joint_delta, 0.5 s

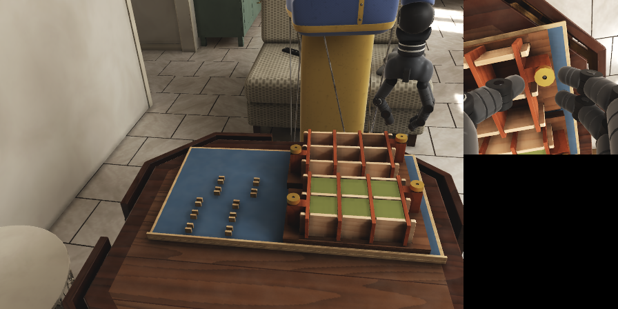R joints 105 9 -110 94 -70 10 102, 767 108 911, 6 2 -100, 29 96 3, 36, tips 0 -30 176, 15 28 178, -15 28 178. Torso joints 653. Camera 1770 -150 1493, -81 -17 -57, -14 99 -8

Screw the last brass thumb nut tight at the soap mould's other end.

R540568531657525393589499i500500500m500500500
